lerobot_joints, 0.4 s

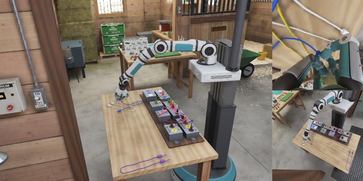R joints 6 78 59 -36 32 77, 774 -156 30, 23 -33 -91, 53 -75 41, 26, tips 0 28 99, 26 -8 108, 13 13 148, -12 12 147, -25 -9 108. Torso joints 882. Base. Camera 627 1520 891, 0 -91 -42, -100 3 -5
{"j1.pos": 6.4, "j2.pos": 78.2, "j3.pos": 58.9, "j4.pos": -35.6, "j5.pos": 31.5, "j6.pos": 77.4, "grip.pos": 17, "thumb_x.pos": 0.0, "thumb_y.pos": 28.0, "thumb_z.pos": 99.5, "index_x.pos": 25.6, "index_y.pos": -8.3, "index_z.pos": 108.0, "middle_x.pos": 12.7, "middle_y.pos": 13.2, "middle_z.pos": 147.9, "ring_x.pos": -12.1, "ring_y.pos": 12.0, "ring_z.pos": 146.6, "little_x.pos": -25.4, "little_y.pos": -8.5, "little_z.pos": 107.8, "t1.pos": 881.6, "forward.pos": 0.0, "left.pos": 0.0, "turn_left.pos": 0.0}

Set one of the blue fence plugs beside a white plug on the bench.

{"j1.pos": 6.3, "j2.pos": 83.0, "j3.pos": 53.6, "j4.pos": -36.3, "j5.pos": 32.7, "j6.pos": 80.4, "grip.pos": 7, "thumb_x.pos": 0.0, "thumb_y.pos": 28.0, "thumb_z.pos": 99.4, "index_x.pos": 25.9, "index_y.pos": -8.4, "index_z.pos": 107.7, "middle_x.pos": 0.6, "middle_y.pos": 10.3, "middle_z.pos": 143.2, "ring_x.pos": -1.6, "ring_y.pos": 10.2, "ring_z.pos": 142.8, "little_x.pos": -25.5, "little_y.pos": -8.6, "little_z.pos": 107.7, "t1.pos": 881.7, "forward.pos": 0.0, "left.pos": 0.0, "turn_left.pos": 0.0}
